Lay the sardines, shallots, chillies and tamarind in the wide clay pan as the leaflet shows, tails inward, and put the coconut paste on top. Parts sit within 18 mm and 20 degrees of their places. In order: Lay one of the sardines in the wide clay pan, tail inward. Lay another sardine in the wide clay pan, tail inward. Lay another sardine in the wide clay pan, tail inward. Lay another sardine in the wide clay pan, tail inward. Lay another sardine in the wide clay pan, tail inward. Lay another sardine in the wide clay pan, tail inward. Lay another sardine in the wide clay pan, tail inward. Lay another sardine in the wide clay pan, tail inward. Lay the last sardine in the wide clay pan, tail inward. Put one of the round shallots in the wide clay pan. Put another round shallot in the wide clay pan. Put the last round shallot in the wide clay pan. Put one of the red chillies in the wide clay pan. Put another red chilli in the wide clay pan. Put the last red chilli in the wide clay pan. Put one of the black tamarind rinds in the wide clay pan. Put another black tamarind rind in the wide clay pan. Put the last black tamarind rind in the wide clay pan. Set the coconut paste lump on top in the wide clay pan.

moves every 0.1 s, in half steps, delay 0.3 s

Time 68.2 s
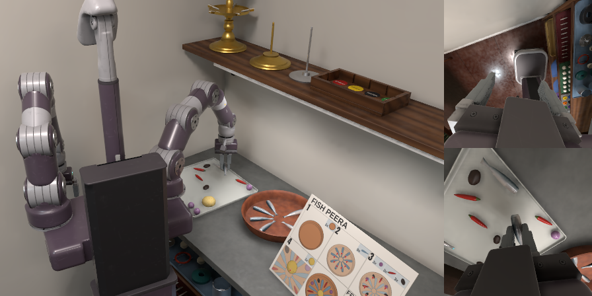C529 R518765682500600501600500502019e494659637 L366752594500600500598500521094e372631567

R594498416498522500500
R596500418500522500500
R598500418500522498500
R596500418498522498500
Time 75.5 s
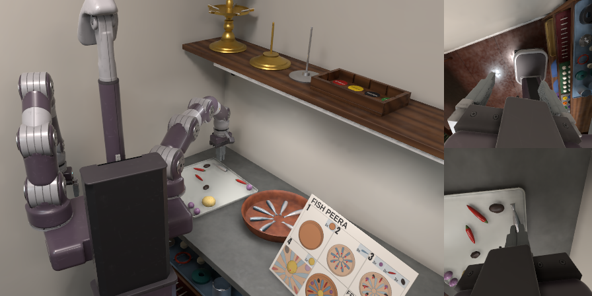C529 R511770711501600503576498565004e489683651 L366752595500600500598500521094e372631567

R510524500
R502524498500502500500
R500518498
R498512498
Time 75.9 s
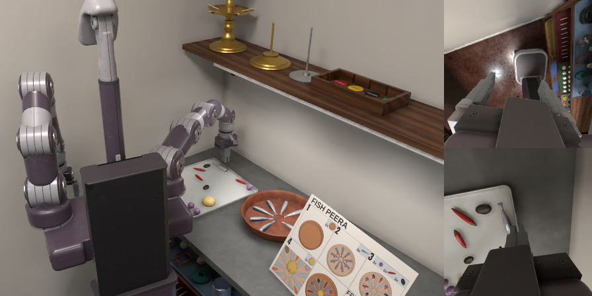C529 R517773712502600505581496559004e492687651 L366752595500600500598500521094e372631567

R499506496
R495500495500500500500
R491498493498500500500
R487498490496500501500
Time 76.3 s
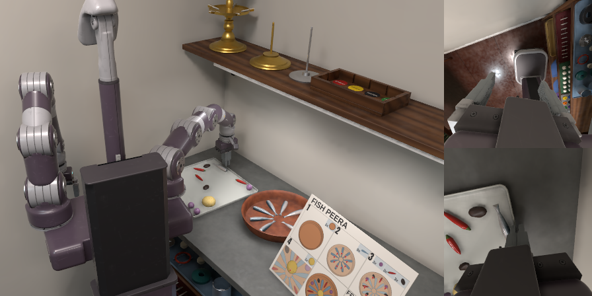C529 R517778712502600505581496558004e493692651 L366752595500600500598500521094e372631567

R488498488
R488496488498500502500
R489496490498500502500
R493496493
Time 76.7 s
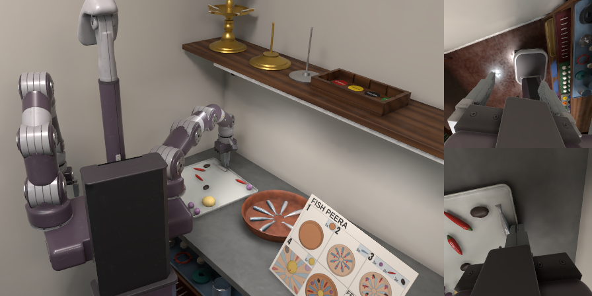C529 R516779711501600503581497558004e492691651 L366752595500600500598500521094e372631567

hold
hold
hold
R499480496
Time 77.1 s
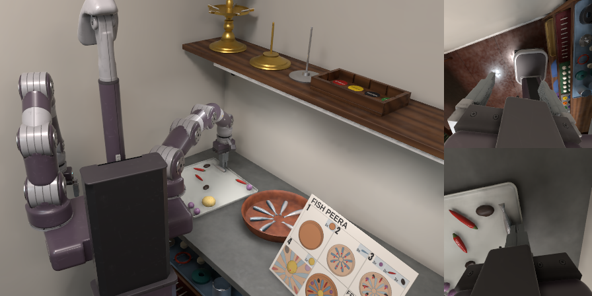C529 R514779710500600502581499558004e491689651 L366752595500600500598500521094e372631567

R497466495502498500500
R491458493500490500500
R484464487498482500528
R480474489498482500500
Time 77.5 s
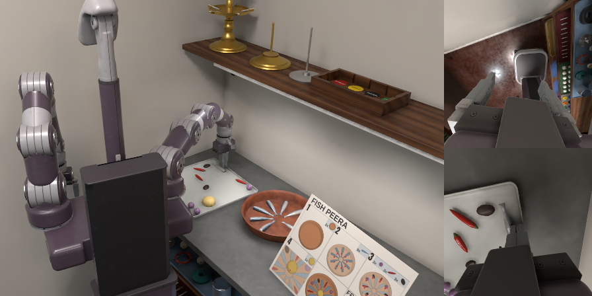C529 R514778710500600502581499558004e491688651 L366752595500600500598500521094e372631567

R481486489498486502500
R487496492
hold
hold
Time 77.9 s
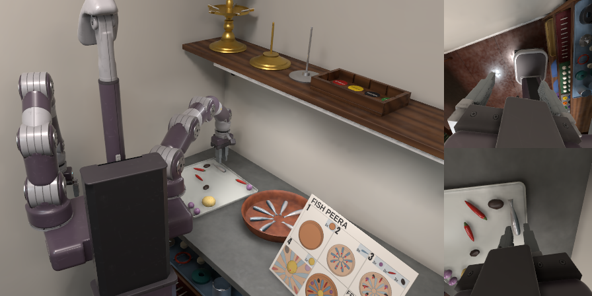C529 R511771708500600502575499566033e490680650 L366752595500600500598500521094e372631567

hold
hold
R501508496500504498497
R501520494500506498500
R501530494498506500500
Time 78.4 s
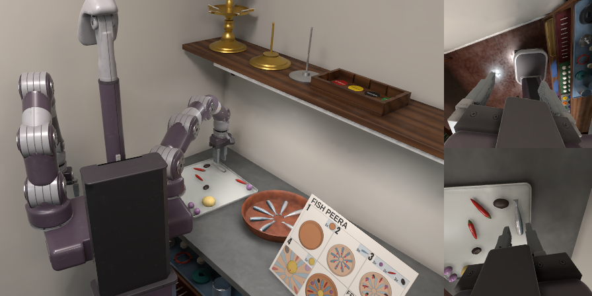C529 R509771708499600500573500568032e489680650 L366752595500600500598500521094e372631567

R501532496500506500500
R500530498
R500524498
R500514498
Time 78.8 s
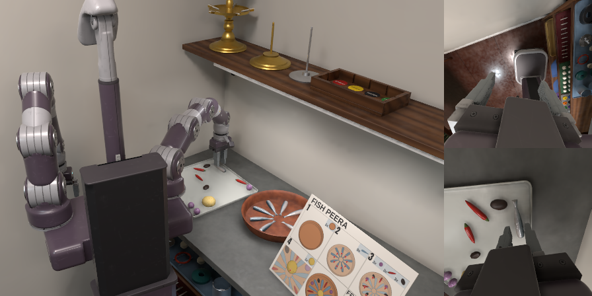C529 R510775707500600500576500565029e489682651 L366752595500600500598500521094e372631567

R499508496
hold
hold
hold
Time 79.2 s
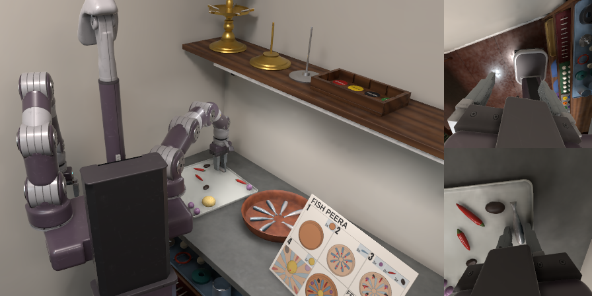C529 R510780707500600500576500565029e490687651 L366752595500600500598500521094e372631567

R500496498500500500488
hold
hold
R498498498
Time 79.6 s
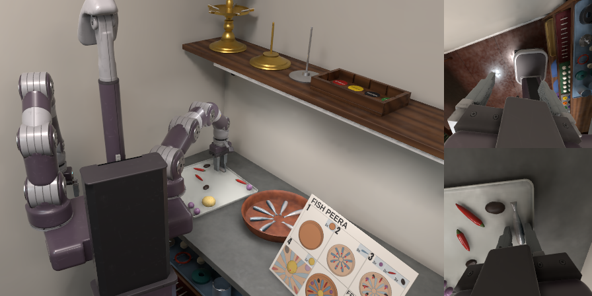C529 R510781707500600500576500565029e490687651 L366752595500600500598500521094e372631567

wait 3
R498478498
R501456492
R512428474500504500500
R524418449500508500500
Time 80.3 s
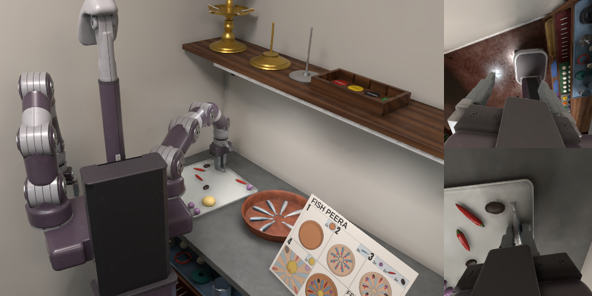C529 R510781707500600500576500565019e490687651 L366752595500600500598500521094e372631567

R539430419500512500500
R551456395498516500500
R557478381498520500500
R558492377498524500500
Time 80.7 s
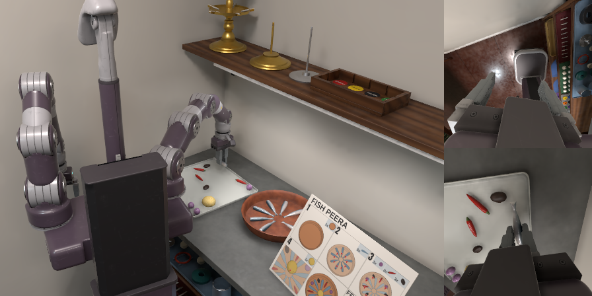C529 R512769702500600501578499563019e491674647 L366752595500600500598500521094e372631567

R558496377498526500500
R558498377498528502500
R560498378498528500500
R560498376498528500500
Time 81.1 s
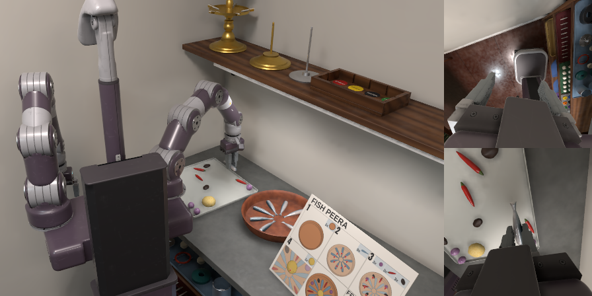C529 R524763680501600501586499551019e497659635 L366752595500600500598500521094e372631567

R560498378498528500500
R558498377498530500500
R558498377498528500500
R560498378498528500500
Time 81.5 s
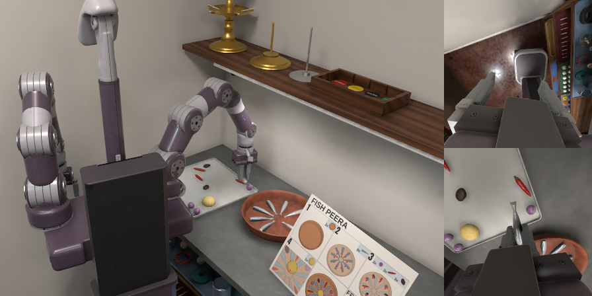C529 R536763656500600501594500534019e505652622 L366752595500600500598500521094e372631567

R559500380498526500500
R559500380498526498500
R557502381498522498500
R555504383498520498500
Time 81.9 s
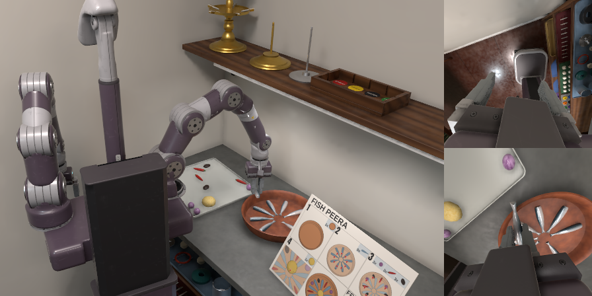C529 R548763631500600501599500514019e513650609 L366752594500600500598500521094e372631567

R548512398498516500500
R539518419498512500500
R526524447
R515522470
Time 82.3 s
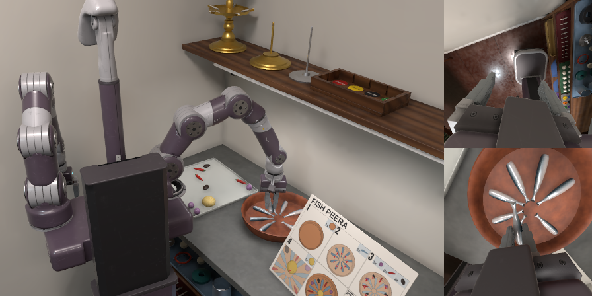C529 R560763607500600501600500498019e520650595 L366752594500600500598500521094e372631567

R504514486
R501504496
hold
hold
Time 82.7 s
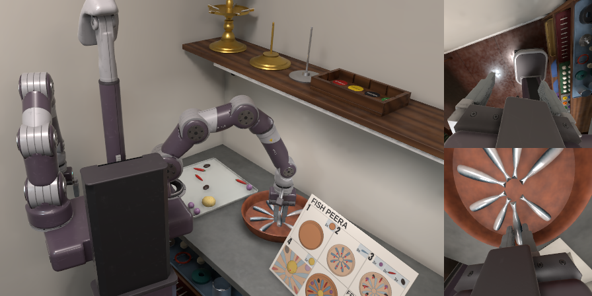C529 R566768595500600500600500492019e525655588 L366752594500600500598500521094e372631567

hold
hold
hold
R498498502
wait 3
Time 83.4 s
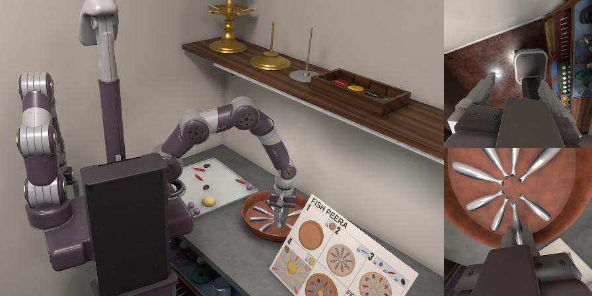C529 R567769594500600500600500492019e525656588 L366752594500600500598500521094e372631567

R498512498
R498526498500498500500
R498534498500496500500
R498536498
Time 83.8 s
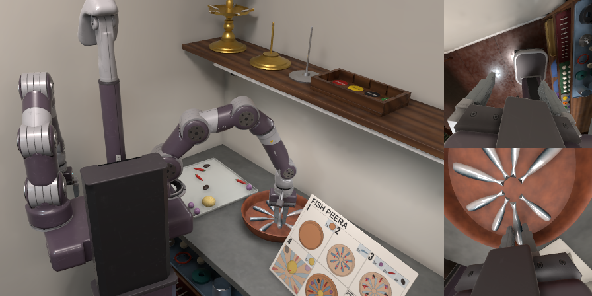C529 R567769595500600500600500492019e525656588 L366752594500600500598500521094e372631567

R498534498
R498526498
R498516500
R498508500500500500509
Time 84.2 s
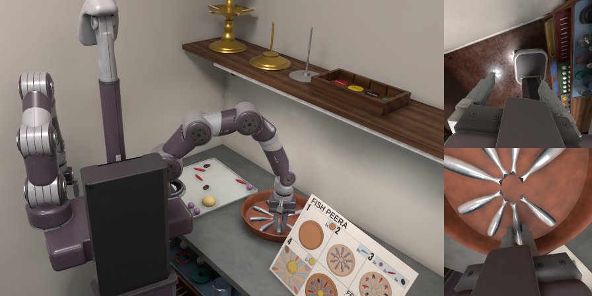C529 R567777594500600500600500494019e528660588 L366752594500600500598500521094e372631567

hold
hold
hold
hold
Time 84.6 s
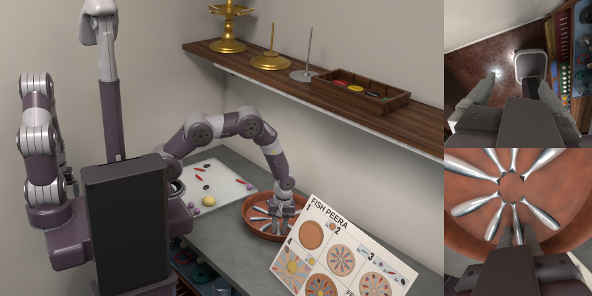C529 R567780594500600500600500494028e530664588 L366752594500600500598500521094e372631567

hold
R498478500500500498500
R493454503
R473432518502496498500
R446424536500492500505
R417438554500490500500
R396462567500488502500
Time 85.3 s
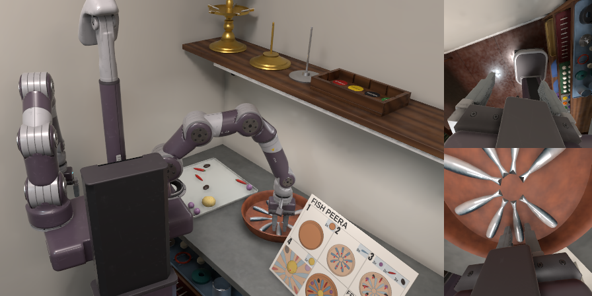C529 R566776594501600500600499494028e528660588 L366752594500600500598500521094e372631567

R387484575500486502500
R387496577500484502500e451472555 Le500500498
R385500577500482502500
R385500575502480502500
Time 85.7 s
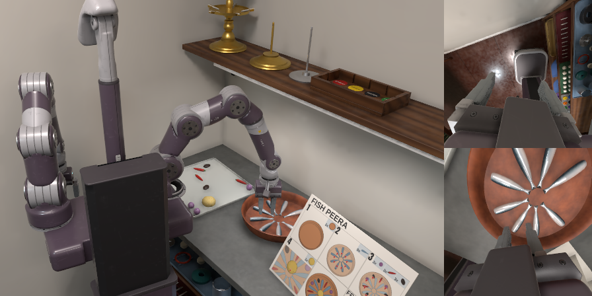C529 R551764605501600500600499501033e516647594 L366752594500600500598500521094e372631567

R385500575502480502500
R383498575502480502500
R385498577502478502500
R385500575502478502500
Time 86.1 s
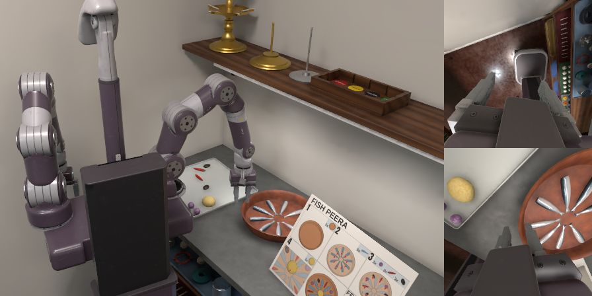C529 R529763621501600500599499513033e505642605 L366752595500600500598500521094e372631567

R385500575500478502500
R385500575500478502500
R385500577502480502500
R385500577502480502500
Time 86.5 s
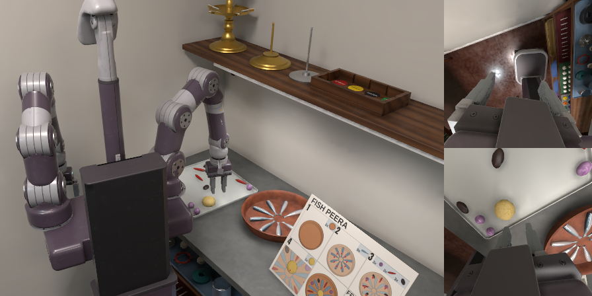C529 R505763637502600500596499527033e490641617 L366752595500600500598500521094e372631567

R385500577502482502500
R385500575501482504500
R385502575501484504500
R389506574502486502500
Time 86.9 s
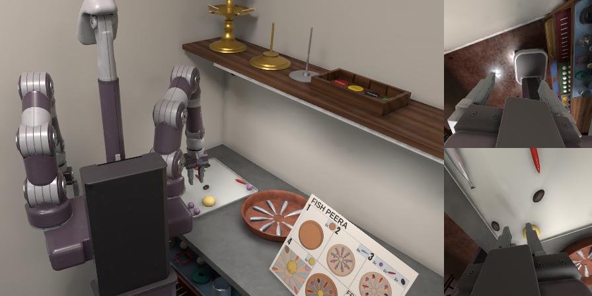C529 R482763653502600500591498541033e474642626 L366752595500600500598500521094e372631567

R403516562502490502500
R424524549502492502500
R450528533
R473526518502496502500
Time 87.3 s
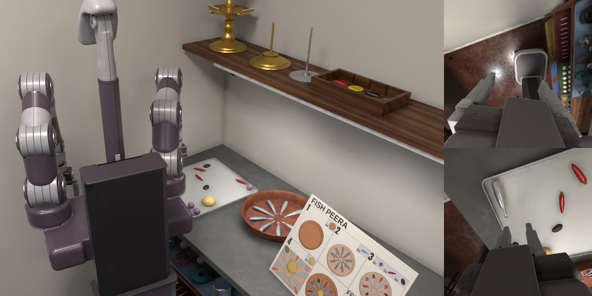C529 R459764668502600500586499551033e460647633 L366752595500600500598500521094e372631567

R489518504
hold
hold
hold
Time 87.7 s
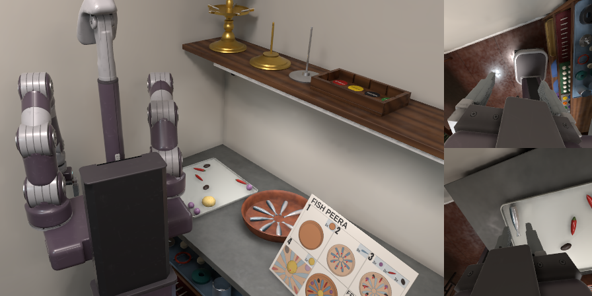C529 R448770676501600500584499554033e453654638 L366752595500600500598500521094e372631567

hold
hold
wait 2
R503498496
hold
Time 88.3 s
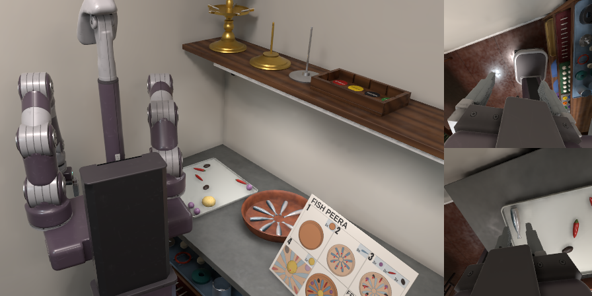C529 R447771676500600501584499555033e453654639 L366752595500600500598500521094e372631567

R500498498
hold
R498500498500500500497
R498510498498498500500
R496522499498496500500
R496530501500496500500
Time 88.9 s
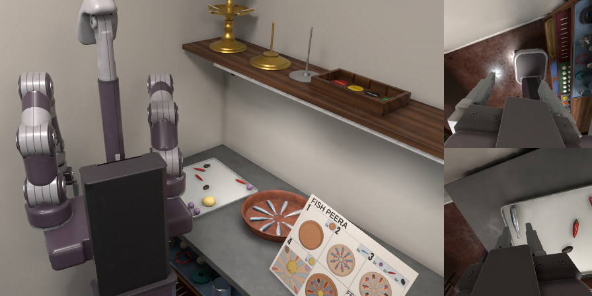C529 R448771676500600501584499555033e453654639 L366752595500600500598500521094e372631567

R496534499500496500500
R498530498
R498524498
R500516498
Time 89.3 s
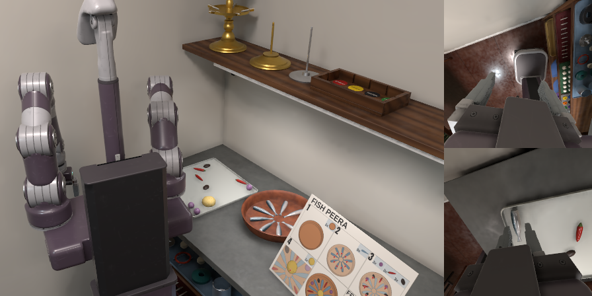C529 R447775676501600499583500557030e452658641 L366752595500600500598500521094e372631567

R500508498
R500502498
hold
hold
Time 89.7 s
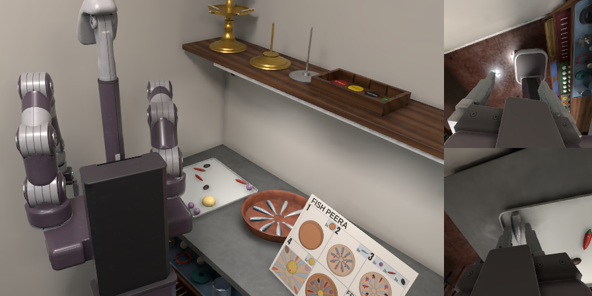C529 R447781676501600499582500557030e452662643 L366752595500600500598500521094e372631567

R500498498502500500487
hold
hold
hold
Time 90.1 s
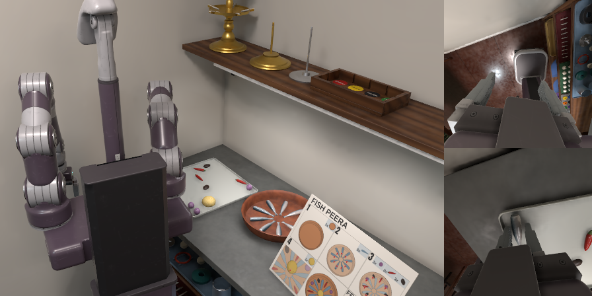C529 R447781676500600499582500557030e452663643 L366752595500600500598500521094e372631567

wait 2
R500478498
R505456497500500502500
R524430488500508502500
R550418476500518500500
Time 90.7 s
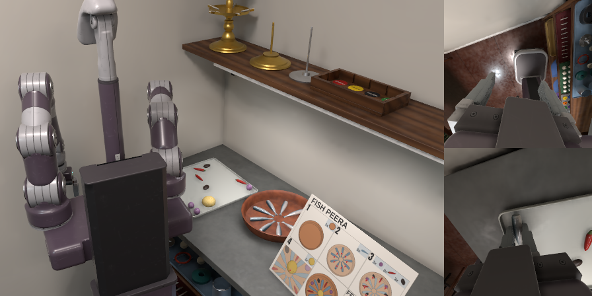C529 R447781676500600500582500557019e452663643 L366752595500600500598500521094e372631567

R581432460498530500500
R605458448498540500500
R618482442498548500500
R622494442498554498500
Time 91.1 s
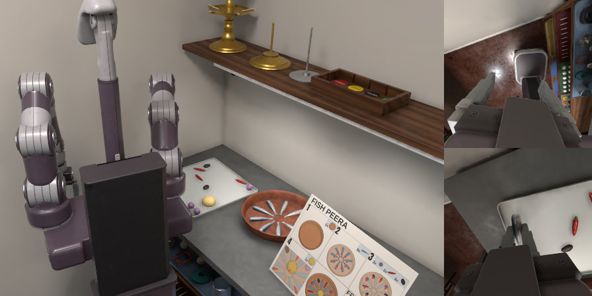C529 R452769674500600500585500553019e456652637 L366752595500600500598500521094e372631567

R623498440498558498500
R623500438498562498500
R621500440498566498500
R621498440498568498500
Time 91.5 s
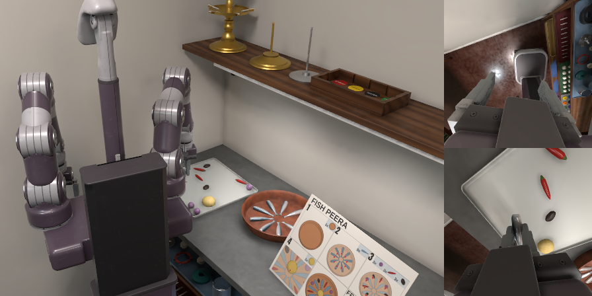C529 R475763664499600500597501523019e471645630 L366752595500600500598500521094e372631567

R621498440498570498500
R623498440498572498500
R623500440498572498500
R623500440498572498500
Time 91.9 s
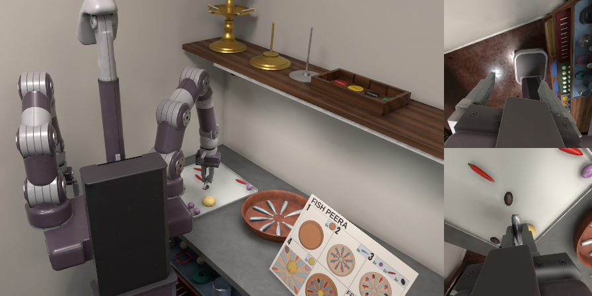C529 R500763652499600500597501478019e487644624 L366752595500600500598500521094e372631567

R622500442499572496500
R623500440499570496500
R623498440498568498500
R623498440498566498500
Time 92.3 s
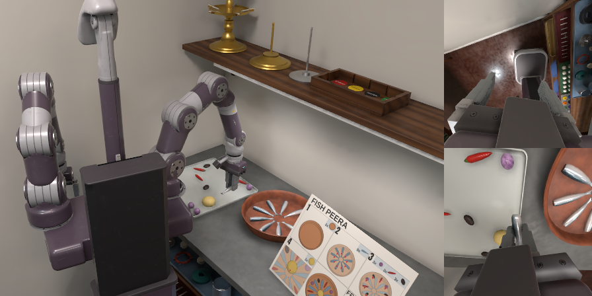C529 R525763640498600500574501433019e502645616 L366752595500600500598500521094e372631567

R622500442498562498500
R622500442498558498500
R620502442498552498500
R616506443498546498500
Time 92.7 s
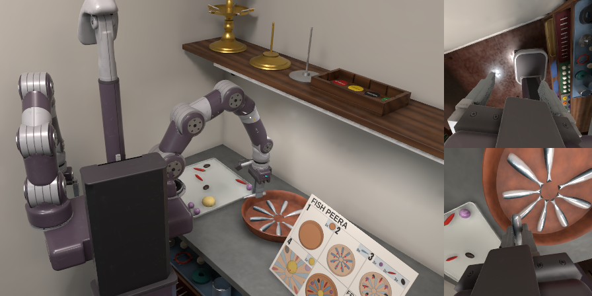C529 R550763628499600500534501406019e515650607 L366752594500600500598500521094e372631567

R601514449498536498500
R583520458498526498500
R555524474500516498500
R528524486500508498500
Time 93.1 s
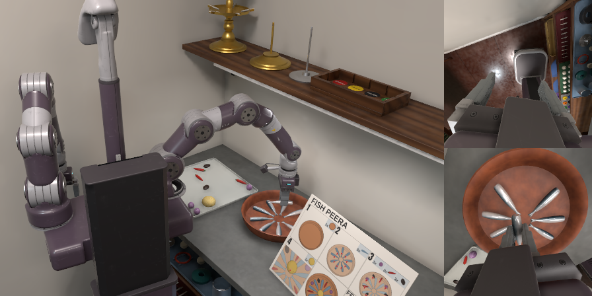C529 R575764617499600500498500400019e527660600 L366752594500600500598500521094e372631567

R511514494
R502504498
hold
hold
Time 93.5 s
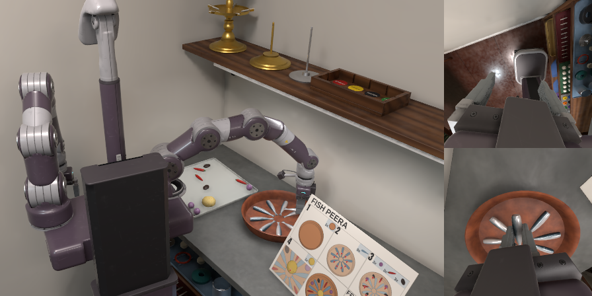C529 R587769611498600500484500401019e534670597 L366752594500600500598500521094e372631567

hold
hold
hold
R496498499
hold
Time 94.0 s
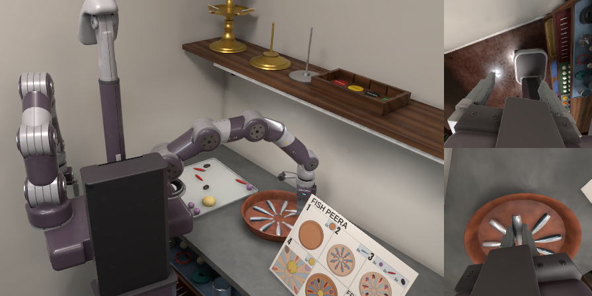C529 R588770611499600500484500401019e534671597 L366752594500600500598500521094e372631567

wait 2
R500510500500500498500
R500522498500498498500
R499532496
R501532496500498498500
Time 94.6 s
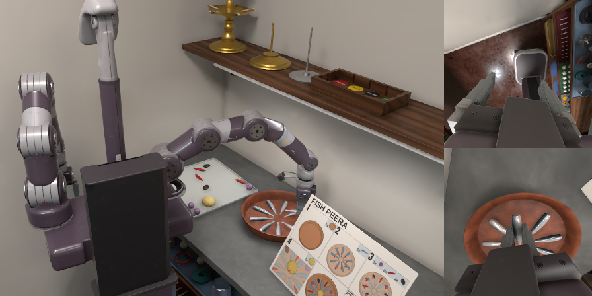C529 R588770611499600500484500401019e534670597 L366752594500600500598500521094e372631567

R498530498
R498524500
R498516500
R498508500500500500510
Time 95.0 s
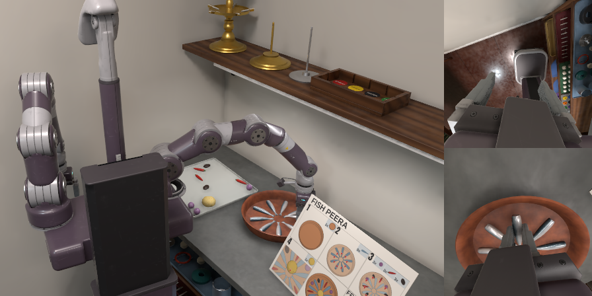C529 R588777610500600500486500401019e536675597 L366752594500600500598500521094e372631567

hold
hold
hold
hold
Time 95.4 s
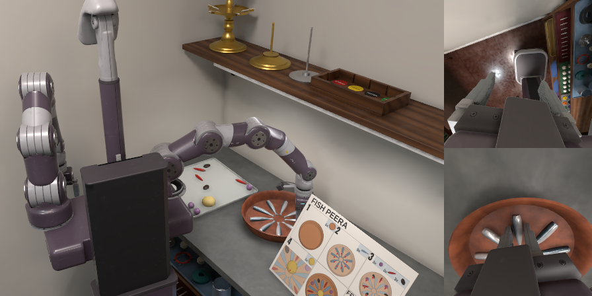C529 R588780610500600500486500401029e536678597 L366752594500600500598500521094e372631567

hold
R498478500
R494456501
R469430503500506500500
R436422506500512500511
R401436511500520502500
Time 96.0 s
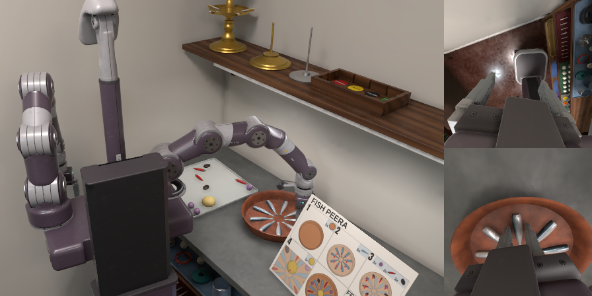C529 R588777610500600500486500401029e536677597 L366752594500600500598500521094e372631567

R376462515500524502500
R364484517500530502500
R362494517500534502500
R362498515500536502500
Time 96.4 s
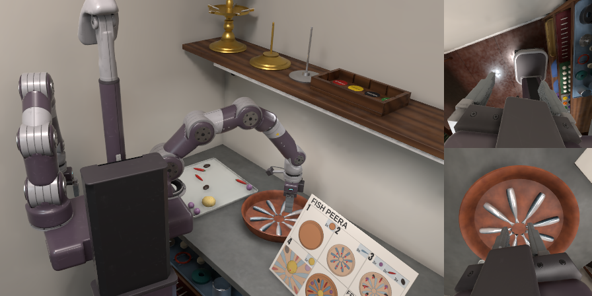C529 R573764612501600500476500403040e528660597 L366752594500600500598500521094e372631567

R362498515500538502500
R362498515500538502500
R362498515500538502500
R362500515500536502500
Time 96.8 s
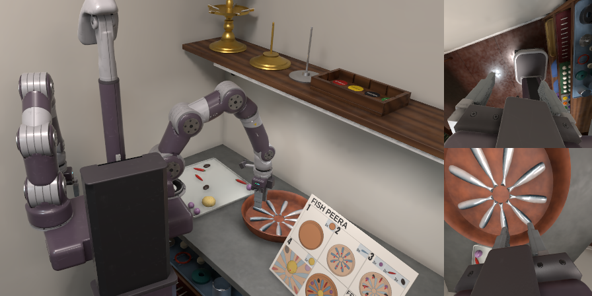C529 R546763616501600500453500412040e514647600 L366752594500600500598500521094e372631567

R362500515500536502500
R364502515502532502500e438484535 Le500500498
R368508514502528502500e438492537
R385518510500522502500e442508535
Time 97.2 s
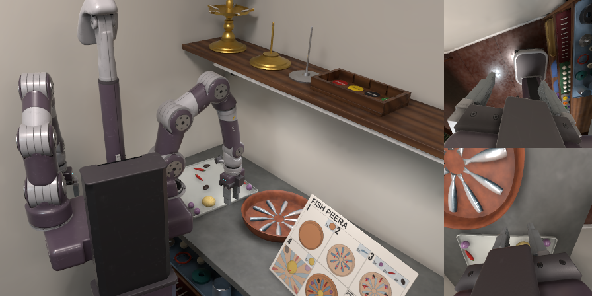C529 R518763619501600500432500427040e501641604 L366752594500600500598500521094e372631567

R408524508500516502500e445520526 Le499498504
R443526505500510500500e464524521
R469526503e482526513 Le499498506
R490518502e490518500 Le499500504
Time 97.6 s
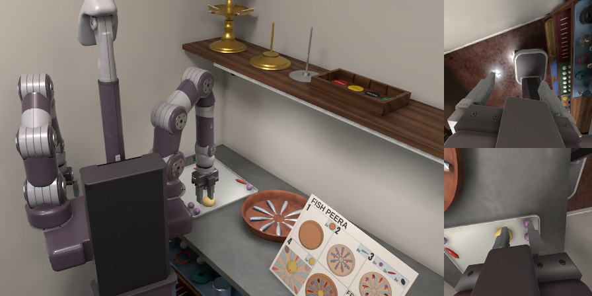C529 R493766622500600500420500441040e488639612 L366752595500600500598500521094e372631566

R498504502500500500500
hold
hold
hold
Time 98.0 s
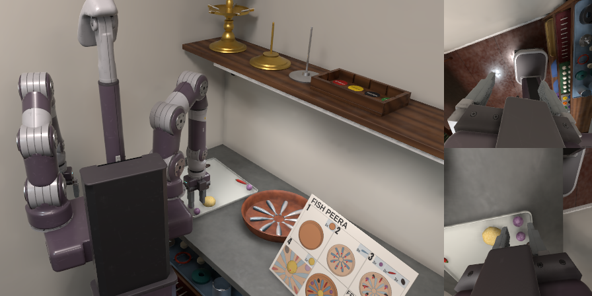C529 R487771623500600500418500443040e483644615 L366752595500600500598500521094e372631567

hold
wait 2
R501498496
hold
hold
